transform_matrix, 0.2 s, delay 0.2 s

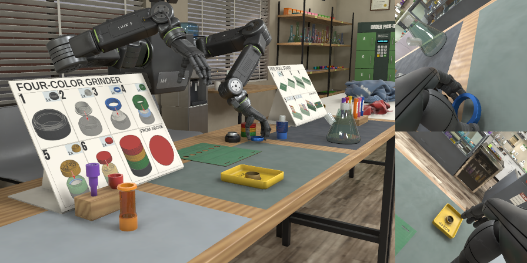R 457 -340 247, 0 0 -100, 100 0 0, 81, tips 13 -10 103, 18 89 104, 3 89 105, -11 90 102, -24 88 86. L 469 43 23, 0 0 -100, -81 -59 0, 44, tips 13 -11 104, 18 -67 105, 3 -68 106, -11 -61 102, -23 -63 92. Base. Camera 1129 -1309 319, -55 81 -18, 83 56 0
right matrix: 0.000 1.000 -0.003 0.457 1.000 0.000 0.001 -0.340 0.001 -0.003 -1.000 0.247; gripper: 0.081; thumb: 0.013 -0.010 0.103; index: 0.018 0.089 0.104; middle: 0.003 0.089 0.105; ring: -0.011 0.090 0.102; little: -0.024 0.088 0.086
left matrix: 0.590 -0.807 0.002 0.469 -0.807 -0.590 -0.003 0.043 0.003 0.000 -1.000 0.023; gripper: 0.044; thumb: 0.013 -0.011 0.104; index: 0.018 -0.067 0.105; middle: 0.003 -0.068 0.106; ring: -0.011 -0.061 0.102; little: -0.023 -0.063 0.092
base: 0.000 0.000 0.000

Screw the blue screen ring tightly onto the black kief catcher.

right matrix: 0.000 1.000 -0.003 0.456 1.000 0.000 0.001 -0.341 0.001 -0.003 -1.000 0.247
left matrix: 0.998 -0.056 -0.001 0.403 -0.056 -0.998 0.000 0.032 -0.001 0.000 -1.000 0.066; gripper: 0.029; thumb: 0.014 -0.026 0.102; index: 0.018 -0.058 0.104; middle: 0.003 -0.062 0.104; ring: -0.011 -0.060 0.101
